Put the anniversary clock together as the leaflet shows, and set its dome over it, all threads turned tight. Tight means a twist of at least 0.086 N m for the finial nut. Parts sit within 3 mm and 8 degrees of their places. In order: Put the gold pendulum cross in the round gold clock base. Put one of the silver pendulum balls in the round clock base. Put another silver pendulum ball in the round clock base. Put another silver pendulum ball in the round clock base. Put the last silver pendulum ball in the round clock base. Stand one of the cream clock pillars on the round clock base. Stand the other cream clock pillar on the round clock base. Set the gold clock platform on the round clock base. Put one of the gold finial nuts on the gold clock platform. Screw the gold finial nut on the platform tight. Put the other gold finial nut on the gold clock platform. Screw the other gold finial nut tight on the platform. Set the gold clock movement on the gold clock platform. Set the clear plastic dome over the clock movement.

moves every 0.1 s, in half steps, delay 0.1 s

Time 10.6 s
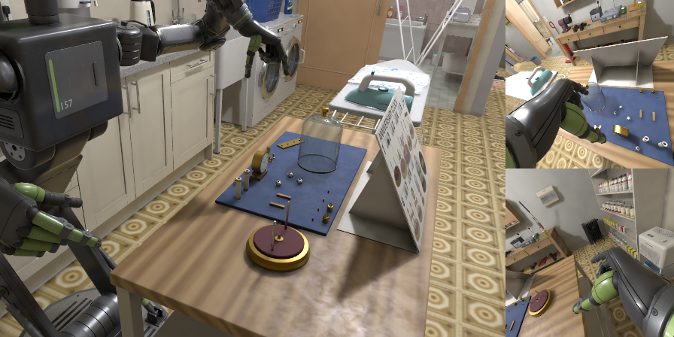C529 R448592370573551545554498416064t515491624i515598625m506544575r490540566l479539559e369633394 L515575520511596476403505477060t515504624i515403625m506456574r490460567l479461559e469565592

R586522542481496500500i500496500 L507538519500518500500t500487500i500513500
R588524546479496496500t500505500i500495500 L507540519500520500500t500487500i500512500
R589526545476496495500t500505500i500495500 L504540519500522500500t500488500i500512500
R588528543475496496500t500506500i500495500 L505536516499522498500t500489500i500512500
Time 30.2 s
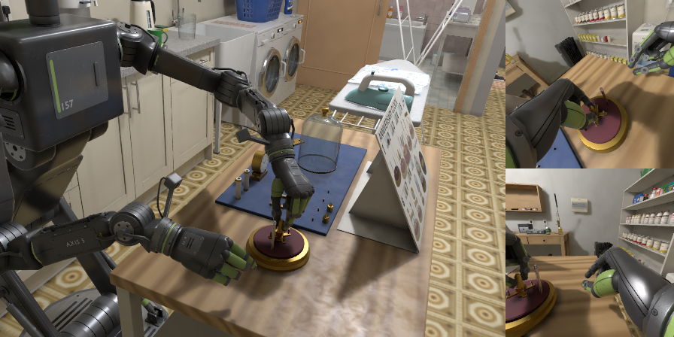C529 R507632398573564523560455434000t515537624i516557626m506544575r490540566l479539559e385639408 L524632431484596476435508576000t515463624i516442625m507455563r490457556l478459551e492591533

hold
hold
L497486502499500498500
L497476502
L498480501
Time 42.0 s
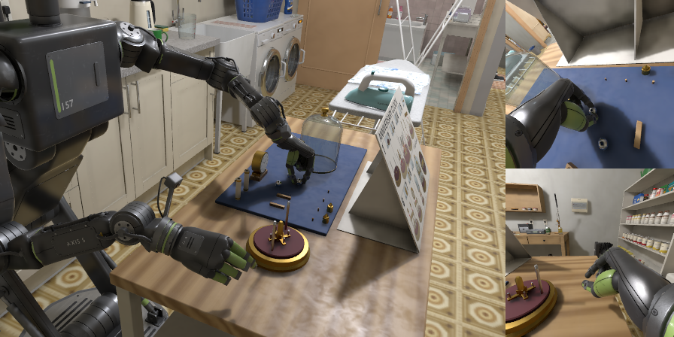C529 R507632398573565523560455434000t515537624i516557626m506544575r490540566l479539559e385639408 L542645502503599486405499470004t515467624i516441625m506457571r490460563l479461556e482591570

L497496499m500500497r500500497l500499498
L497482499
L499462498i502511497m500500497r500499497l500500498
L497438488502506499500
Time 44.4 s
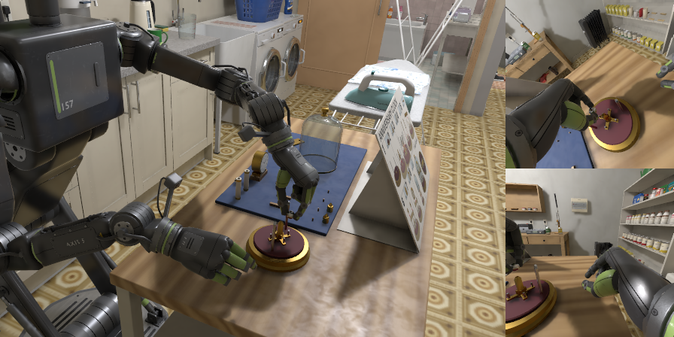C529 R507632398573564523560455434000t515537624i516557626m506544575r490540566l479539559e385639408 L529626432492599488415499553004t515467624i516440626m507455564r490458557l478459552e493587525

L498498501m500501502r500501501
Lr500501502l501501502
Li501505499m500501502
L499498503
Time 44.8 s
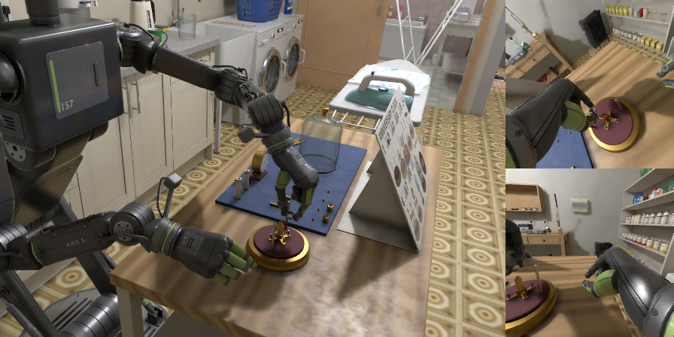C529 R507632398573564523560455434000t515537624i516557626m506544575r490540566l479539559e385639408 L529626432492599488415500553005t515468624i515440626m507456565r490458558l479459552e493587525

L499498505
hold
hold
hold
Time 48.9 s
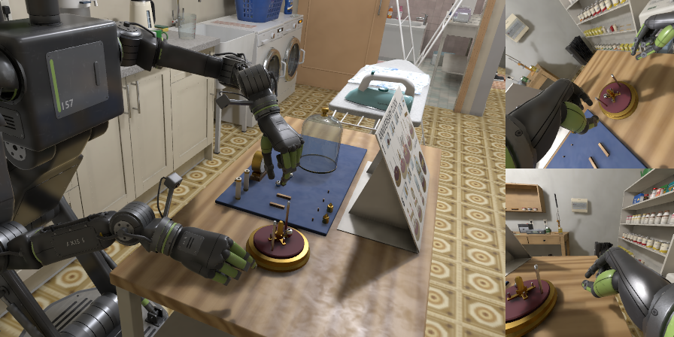C529 R507632398573564523560455434000t515537624i516557626m506544575r490540566l479539559e385638408 L521615452505600493440509580012t515472624i515433625m506457574r490459565l479461559e493583547

L472500551504536486500r500501501e484486563
L472502551505534488500e482486560
L474504550505534488500
L476506549504536486500
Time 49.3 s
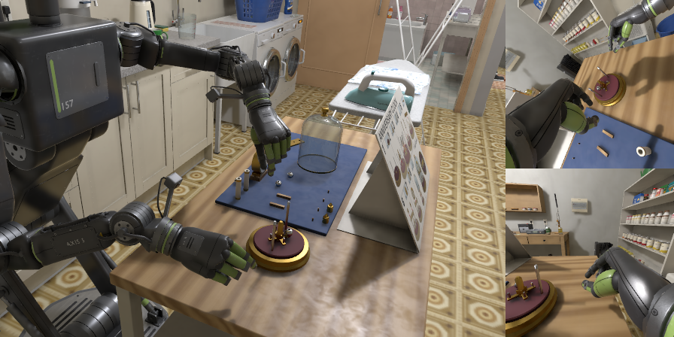C529 R507632398573564523560455434000t515537624i516557626m506544575r490540566l479539559e385639408 L515615463513599493464511593012t515472624i515433625m506457574r490460566l479461559e489580562

L476506549504536486500
L474508550504536486500
L473510549504534486500
L471512550506534487500
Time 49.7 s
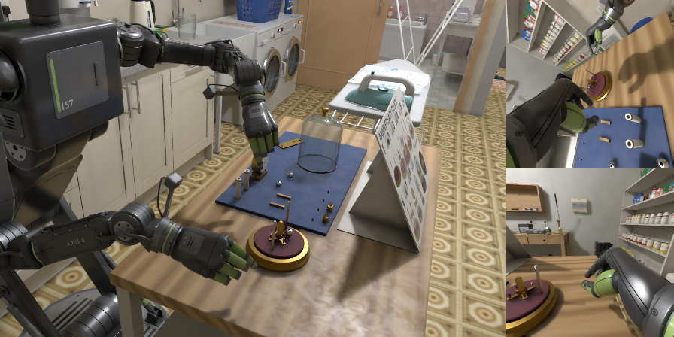C529 R507632398573564523560455434000t515537624i516557626m506544575r490540566l479539559e385639408 L510617474522597490492512599012t515472624i515433625m506457574r490460566l479461559e483579574

L472514551506536487500
L473518553504536486500
L473522556504536486500
L473528556505536485500
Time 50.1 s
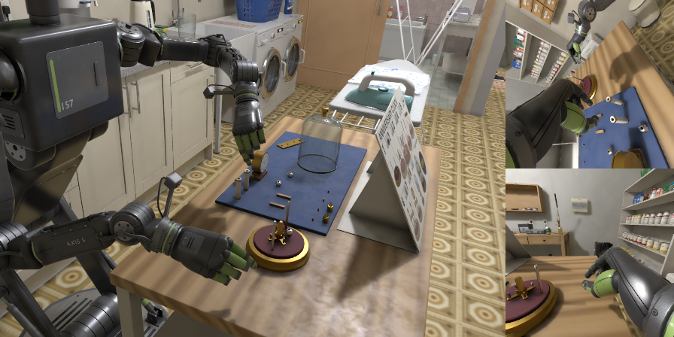C529 R507632398573565523560455434000t515537624i516557626m506544575r490540566l479539559e385639408 L505621485529595486519508598012t515472624i515433625m506457574r490460566l479461559e475577585

L472538554505536485500
L474554550505532488500
L479564543503526489500
L486562527503516494500
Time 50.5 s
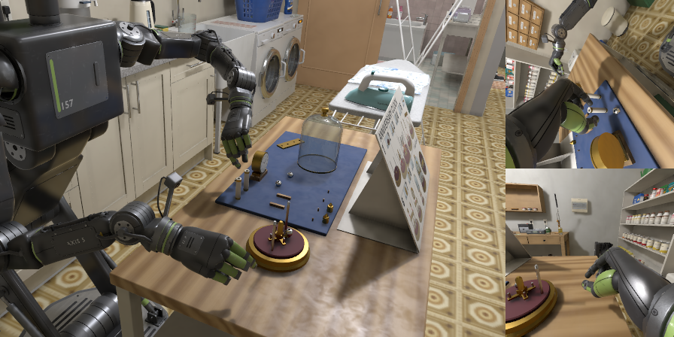C529 R507632398573565523560455434000t515537624i516557626m506544575r490540566l479539559e385639408 L500631497534592481543503590012t515472624i515433625m506457574r490460566l479461559e467575593

L493550511
L496526500
hold
hold
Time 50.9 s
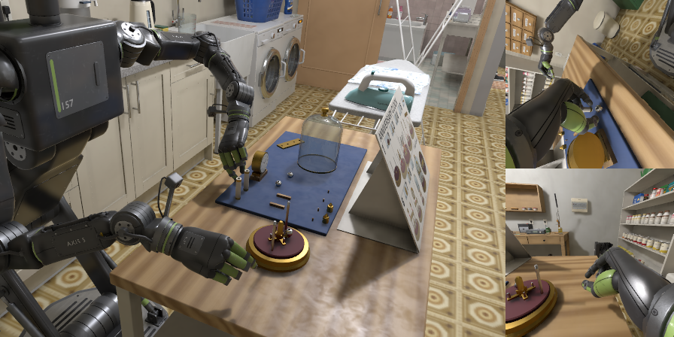C529 R507632398573565523560455434000t515537624i516557626m506544575r490540566l479539559e385639408 L499640499535592480547501588012t515472624i515433625m506457574r490460566l479461559e465576594

hold
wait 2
L499498498
L498498497
hold
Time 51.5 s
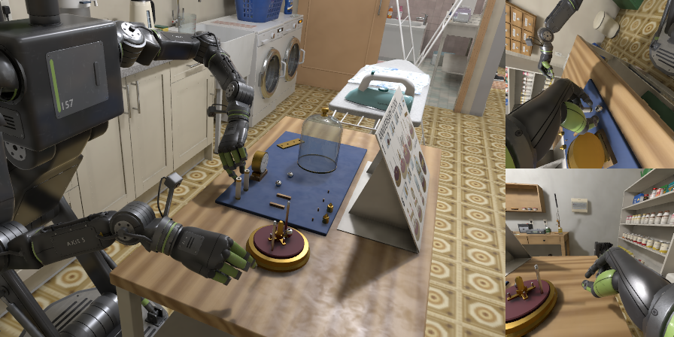C529 R507632398573565523560455434000t515537624i516557626m506544575r490540566l479539559e385639408 L499640499535592480547501588012t515472624i515433625m506457574r490460566l479461559e465576594

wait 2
L498498497
L497502495500502500500
L497506495
L495508496
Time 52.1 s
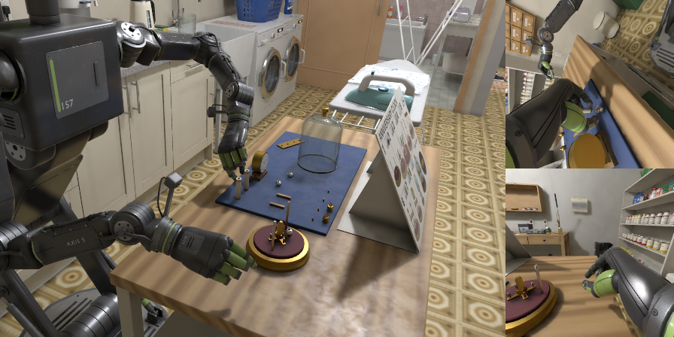C529 R507632398573565523560455434000t515537624i516557626m506544575r490540566l479539559e385639408 L499640499535592480548501588012t515472624i515433625m506457574r490460566l479461559e466577594

L495508496
L496508498
L498508497
L498508497
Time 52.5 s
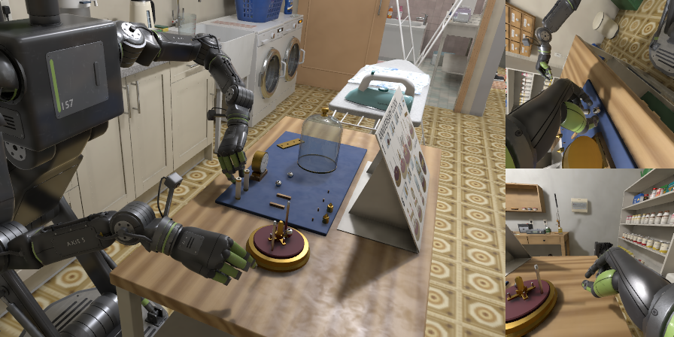C529 R507632398573565523560455434000t515537624i516557626m506544575r490540566l479539559e385639408 L498642498534592480548501588012t515472624i515433625m506457574r490460566l479461559e466578593

L497508499
L498508501
L497508499
L497498499i500501500
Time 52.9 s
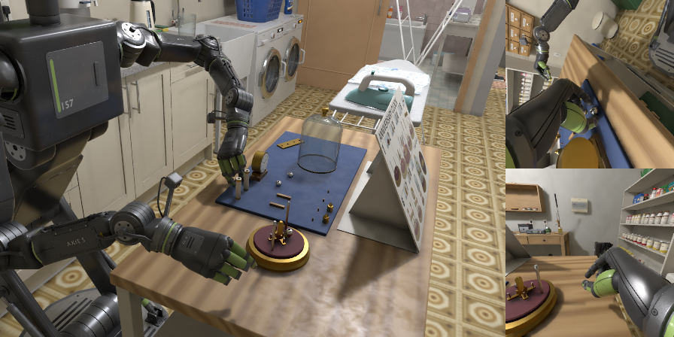C529 R507632398573565523560455434000t515537624i516557626m506544575r490540566l479539559e385639408 L498644498534592480548501588012t515472624i515433625m506457574r490460566l479461559e467579593

Lt501495499i501505499m500500499r500500499
Lt501491498i501509498m500500497r500500497l500499498
Lt501490497i501511497l501500497
Lt501492498m500500497r500500497l501499497
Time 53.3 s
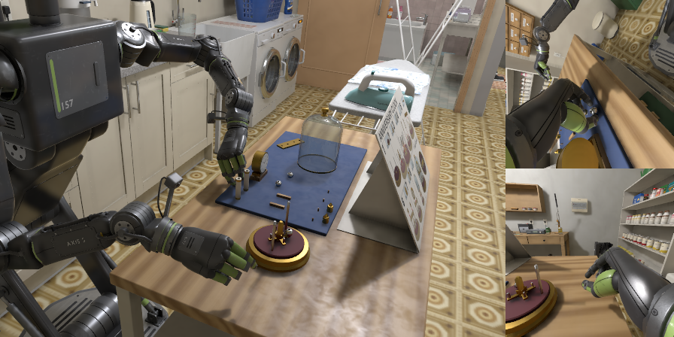C529 R507632398573565523560455434000t515537624i516557626m506544575r490540566l479539559e385639408 L498644498534592480548501588007t515469623i516437624m506457573r490460565l479461559e467579593

Lm500500497r500500497l501499497
Lt500499500i500501500m500500497r500500497
L497496499t500500501m500500497r500500497l500500498
L496496500i500500501m500500497r500499498l500500498
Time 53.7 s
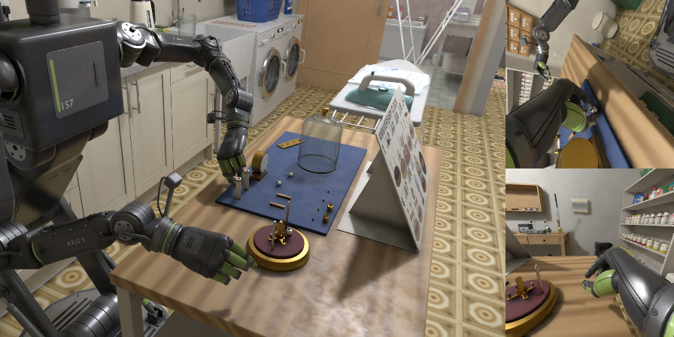C529 R507632398573565523560455434000t515537624i516557626m506544575r490540566l479539559e385639408 L498644498534592480548501588004t515467623i516439624m506457569r490460561l479460555e467579593

Lt500498500i500502500l500499499
Lm500499499r499498499
Lt500496499i500504499
hold
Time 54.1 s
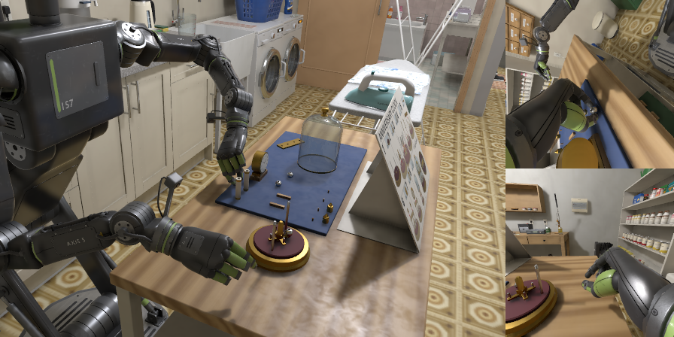C529 R507632398573565523560455434000t515537624i516557626m506544575r490540566l479539559e385639408 L498644498535592480548501588005t515468624i516438625m506456566r490459559l479459553e466579593

hold
L497498499t500498500i500502500
Lt500499500i500501500
Lt500502500i500499500
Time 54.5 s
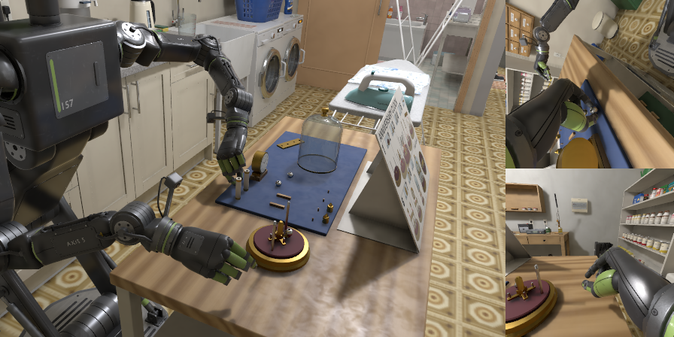C529 R507632398573565523560455434000t515537624i516557626m506544575r490540566l479539559e385639408 L498644498534592480548501588005t515467624i515438625m506456566r490458559l479459553e466579593

Lt500503500i500498500
Lt500502500
hold
Lt500502500i500498500m500501503r500501503l500501502
Lr500501504
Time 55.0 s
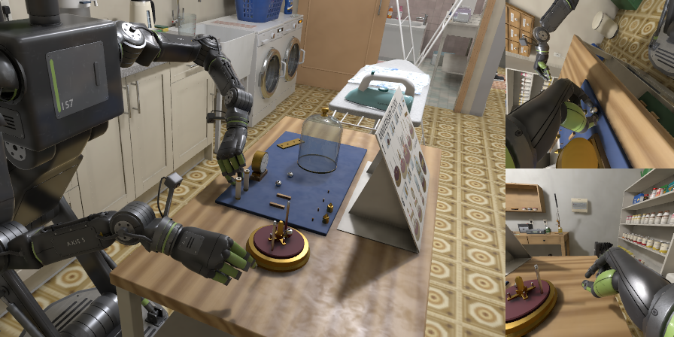C529 R507632398573565523560455434000t515537624i516557626m506544575r490540566l479539559e385639408 L498644498534592480548501588009t515470624i516437625m506456567r490458559l479459553e466579593

Lm500501503r500501503
Lm500500502r500500502l500500502
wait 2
L497480499
L498462501
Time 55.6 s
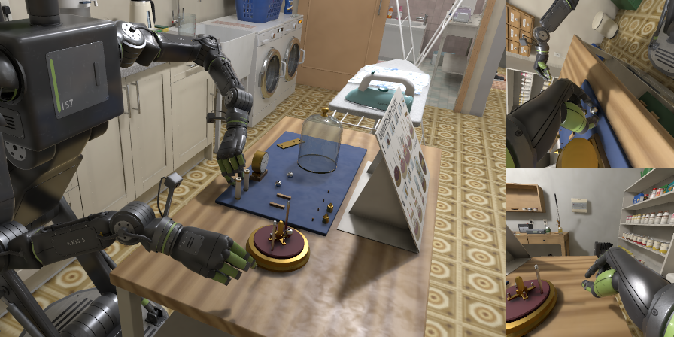C529 R507632398573565523560455434000t515537624i516557626m506544575r490540566l479539559e385639408 L498644498534592480548501588011t515472624i516435625m506457571r490459563l478460557e466579593

L500452504m500500502r500500501l501500501
L502456508501500502500t500501500i499499500r500500502l501501502
L501486506m500500502
L499518503m500500502r500500502
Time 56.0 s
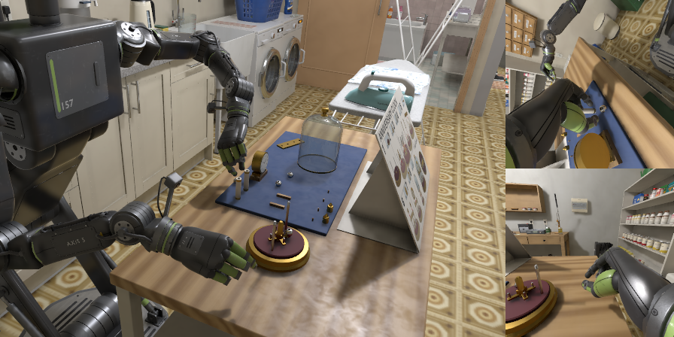C529 R507632398573565523560455434000t515537624i516557626m506544575r490540566l479539559e385639408 L498636499534592480548501588011t515472624i515435625m507457572r490459564l479460558e465575595

L497520499l500500501
hold
L497498499
L497498499
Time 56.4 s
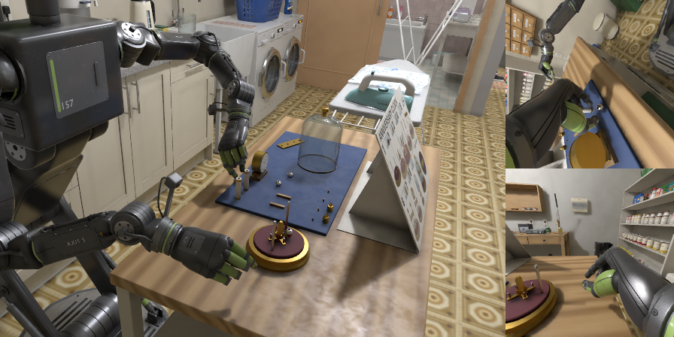C529 R507632398573565523560455434000t515537624i516557626m506544575r490540566l479539559e385639408 L499639500534592480548501588012t515472624i515434625m507457574r490459566l479461559e465576594

hold
L496500500
L491504501
L489506502
L491504501
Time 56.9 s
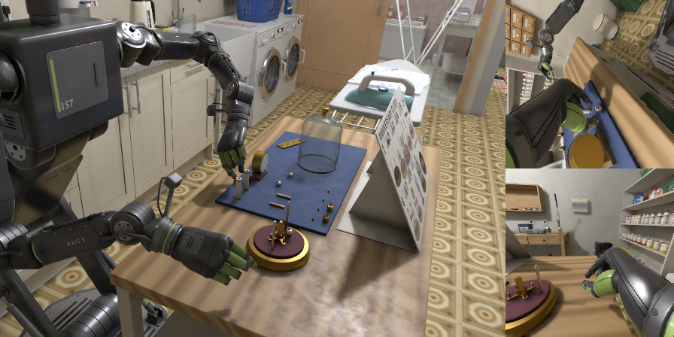C529 R507632398573565523560455434000t515537624i516557626m506544575r490540566l479539559e385639408 L498640500534592480548501588012t515472624i515434625m507457574r490459566l479461559e465576594

L493504500
L493506500
L494508501
L494508501
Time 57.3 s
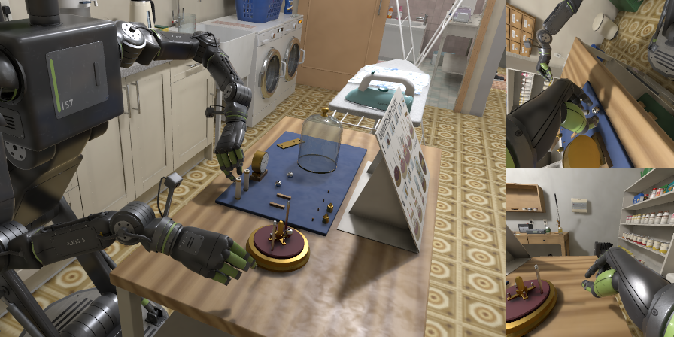C529 R507632398573565523560455434000t515537624i516557626m506544575r490540566l479539559e385639408 L497641500534592480548501588012t515472624i515434625m507457574r490459566l479461559e465576595

L496508500
L497508499
L499508498
L497508499
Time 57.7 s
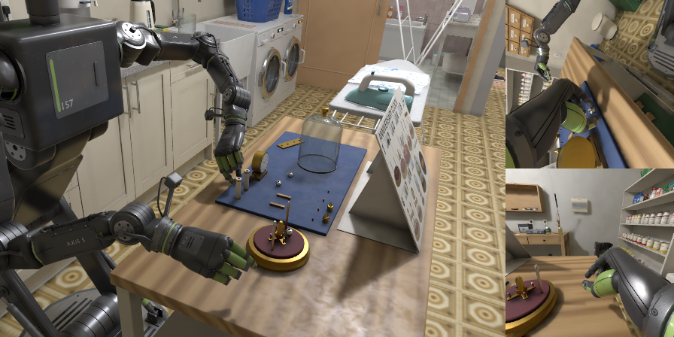C529 R507632398573565523560455434000t515537624i516557626m506544575r490540566l479539559e385639408 L496644500534592480548501588012t515472624i515434625m507457574r490459566l479461559e464577595

L497508499
L497508499
L497498499t501498500i501503500
Lt501494499i501507499m500500498r500500498l500500498
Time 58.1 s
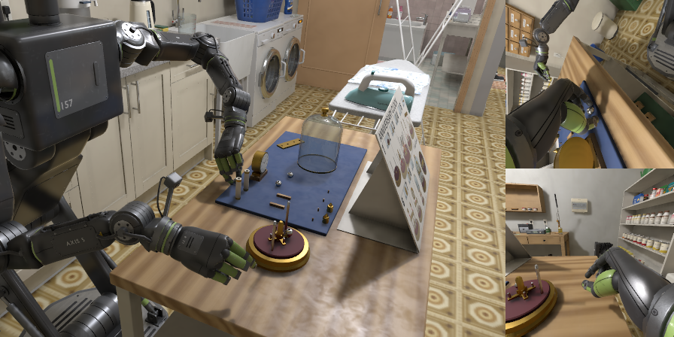C529 R506632398573564523560455434000t515537624i516557626m506544575r490540566l479539559e385638408 L496644500534592480548501588012t514472624i515434625m507457574r490459566l479461559e465578595

Lt501491498i501510497m500500497r500500497l501500497
Lt501491498i501509497m500500497
Lm500500497r500500497l501499497
Li500502500m500500497r500500497
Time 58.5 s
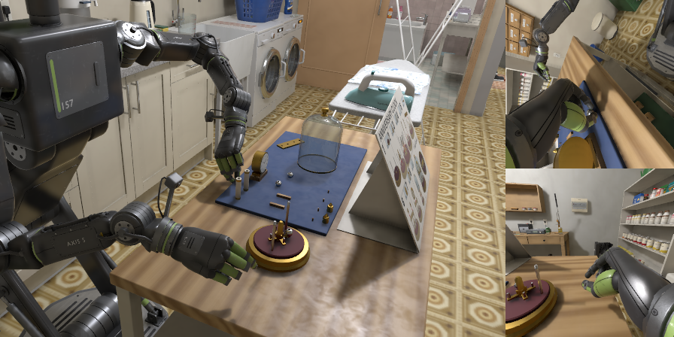C529 R507632398573565523560455434000t515537624i516557626m506544575r490540566l479539559e385639408 L496645500534592480548501588000t516464622i516443623m507457571r490459563l479461557e465578594

Lt499504502i499496502m500500497l500500498
Lt499504503i499495503m499500505r500500504l500501504
Lt499502502i499497502
Lt500498501i500501501
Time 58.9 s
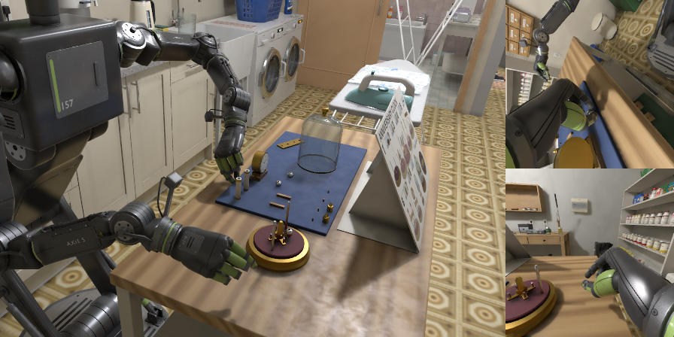C529 R507632398573565523560455434000t515537624i516557626m506544575r490540566l479539559e385639408 L496644500534592480548501588001t515465624i516440625m506457571r490460563l479461557e465577595

Lt500496500i500503500r500500502
Li501504500
Lt500496500i501505500
Lt500496500i501505500
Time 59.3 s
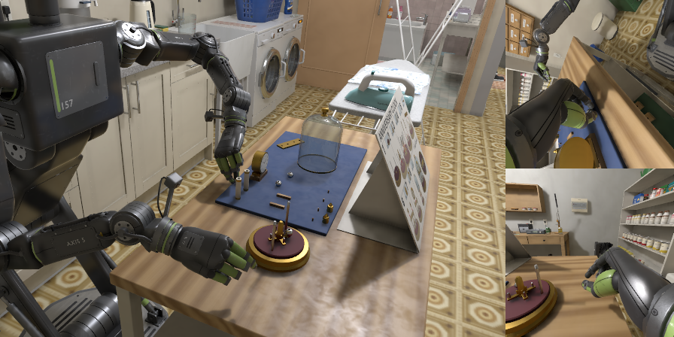C529 R507632398573565523560455434000t515537624i516557626m506544575r490540566l479539559e385639408 L496644500534592480548501588000t515461624i516441626m506457574r490460566l479461559e465577595

Li501506499
Lt500496500i501507499
Lt500497499i501507498r500500499
Lt501492497i502511496m500500497r500500497l500500498
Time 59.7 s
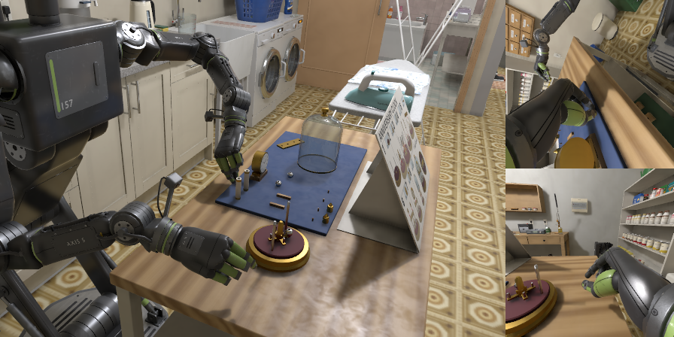C529 R507632398573565523560455434000t515537624i516557626m506544575r490540566l479539559e385639408 L496644500534592480548501588000t515458624i516444626m506457574r490460566l479461559e465577595

Lt501489496i502514495
Lm501500497r500500497l501500497
Lm501500497r500500497l501499497
Lm500500497r500500497
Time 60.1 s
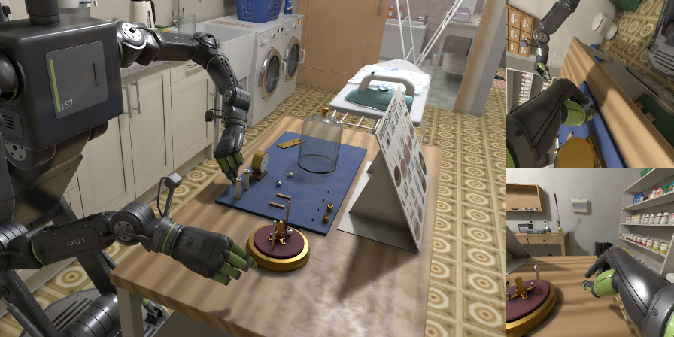C529 R507632398573565523560455434000t515537624i516557626m506544575r490540566l479539559e385639408 L496644500534592480548501588000t515457624i516447626m506457571r490460563l479461557e465577595

Lm500500497r500500497l500500498
Lm500500497r500500497l500500498
L497498499m500500497l500500498
Lm500500497r500499497l500499498
Li502511496m500500497l500499498
Lt501491496m500499498
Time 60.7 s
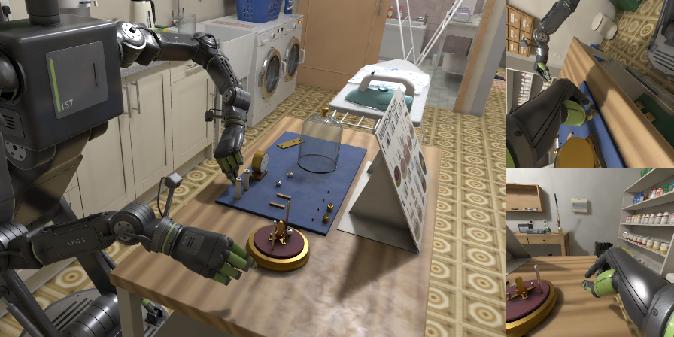C529 R507632398573565523560455434000t515537624i516557626m506544575r490540566l479539559e385639408 L496644500534592480548501588000t515457624i516447626m506457565r490459558l479460552e465577595

Lm500499498r499499499l500499499
Lt501492496i502509496m500499499
Lt500500498i501502498m500500502r500500502l500500501
Lt500511500i499490500m500501508r500501506l501502505
Lt499517501i498484501m500501506r500501505l500502504
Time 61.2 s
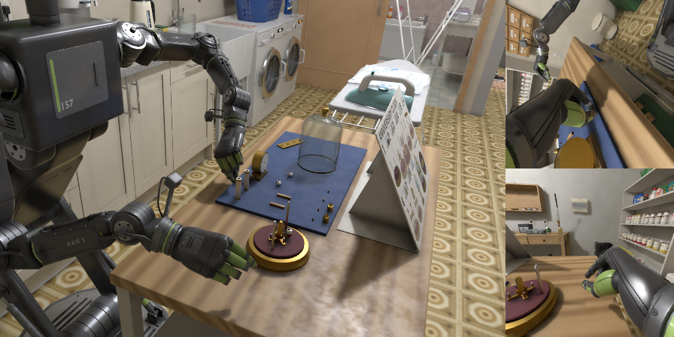C529 R507632398573565523560455434000t515537624i516557626m506544575r490540566l479539559e385639408 L496644500534592480548501588000t515458623i517447625m506456565r490459558l478459552e465577595

Lt500516501l501502506
Lt500509501i498489501m500500502r500500502
Li499493500m500500502r500500502l501500504
Li499496500m500500502r500500502l500500502
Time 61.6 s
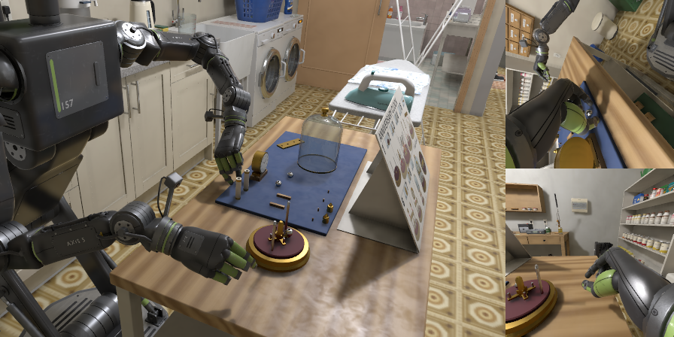C529 R507632398573565523560455434000t515537624i516557626m506544575r490540566l479539559e385639408 L496644500534592480548501588015t515474624i515432626m507457571r490459563l479461558e465577595

Lt500499500i500499500m500500502r500500502
Li500501500m500500502r500500502
Lt500498500i500502500m500500502
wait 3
L497480499
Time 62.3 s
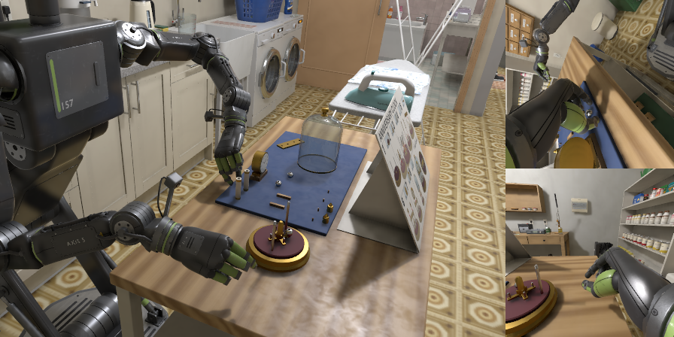C529 R507632398573565523560455434000t515537624i516557626m506544575r490540566l479539559e385639408 L496644500534592480548501588015t515473624i515431626m507457574r490459566l479461560e465577595

L497462499t500499500
L501454502
L503458505
L502488503
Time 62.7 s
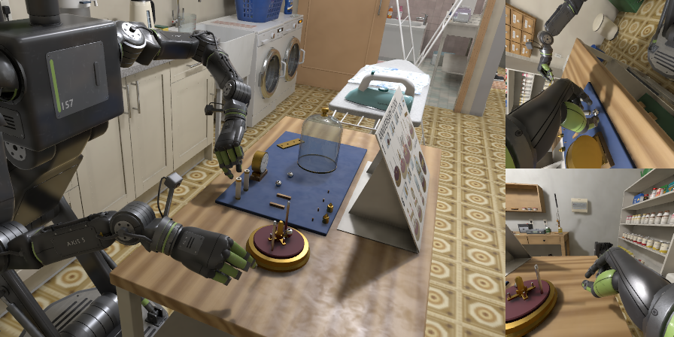C529 R507632398573565523560455434000t515537624i516557626m506544575r490540566l479539559e385639408 L496638501534592480548501588014t515473624i515431626m507457574r490459566l479461560e464575595

L500516500
L499518498
L497506499
hold
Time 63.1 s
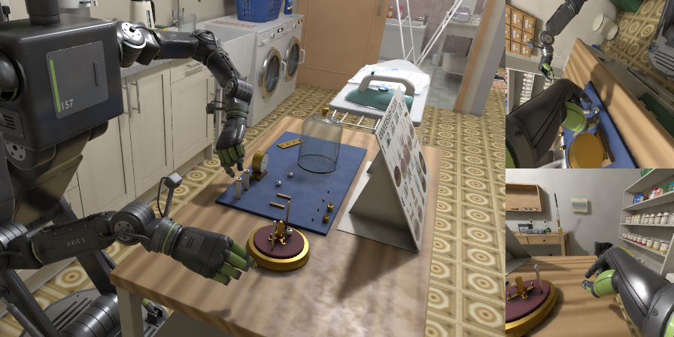C529 R507632398573565523560455434000t515537624i516557626m506544575r490540566l479539559e385639408 L497639501534592480548501588014t515473624i515431626m507457574r490459566l479461560e464575595

hold
hold
L498500497499500498500
L500502493
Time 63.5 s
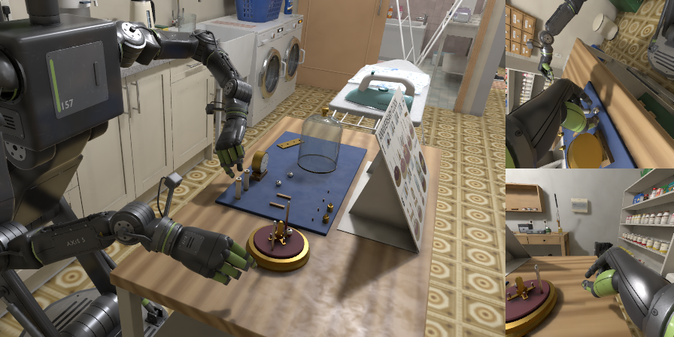C529 R507632398573565523560455434000t515537624i516557626m506544575r490540566l479539559e385639408 L497639501534592480548501588014t515473624i515431626m507457574r490459566l479461560e464575596

L499504491
L499504491
L498506492
L499506494
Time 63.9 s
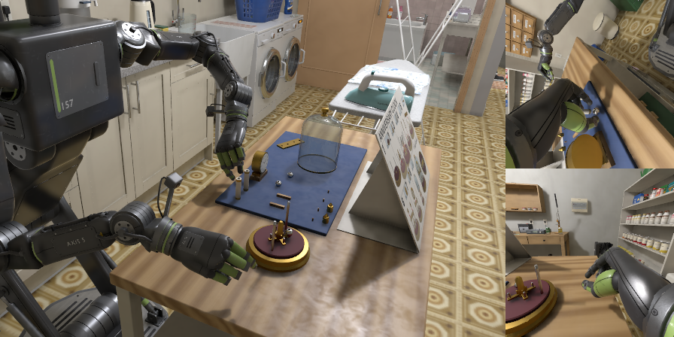C529 R507632398573565523560455434000t515537624i516557626m506544575r490540566l479539559e385639408 L497640500534592480548501588014t515473624i515431626m507457574r490459566l479461560e465577595

L500506496
L498508497
L496508498
L497508499
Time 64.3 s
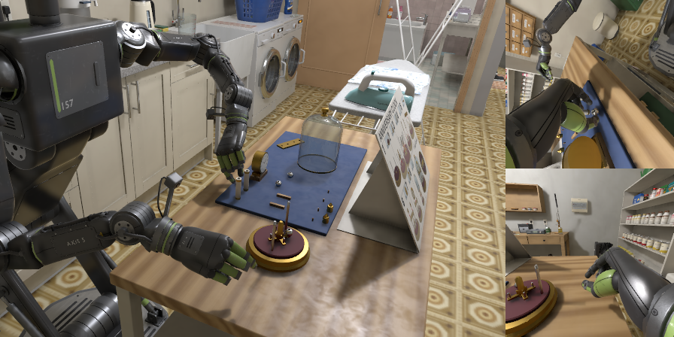C529 R507632398573565523560455434000t515537624i516557626m506544575r490540566l479539559e385639408 L497642499534592480548501588014t515473624i515431626m507457574r490459566l479461560e465578594

L497508499
L497508499
L499508498
L497498499
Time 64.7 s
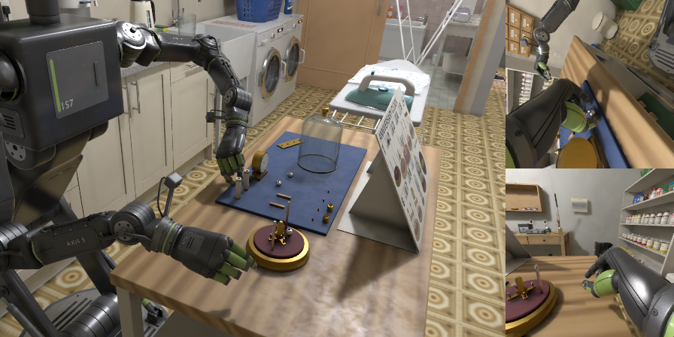C529 R507632398573565523560455434000t515537624i516557626m506544575r490540566l479539559e385639408 L497644499534592480548501588014t515473624i515431626m507457574r490459566l479461560e465579594

Li500501500
Li500502500
L499498498
hold
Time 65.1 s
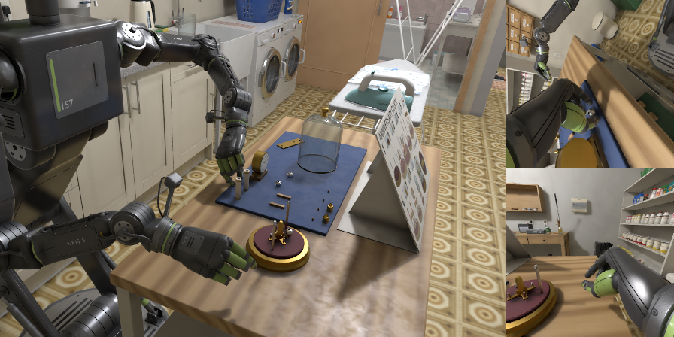C529 R507632398573565523560455434000t515537624i516557626m506544575r490540566l479539559e385639408 L497644499534592480548501588013t515472624i515431626m507457574r490459566l479461560e465579594

Li500502499
L499498498t500498500i500504500
L501498497t500495500i501505500
L502498496
L502498496t500495500i501506500
Lt500496500i500506500
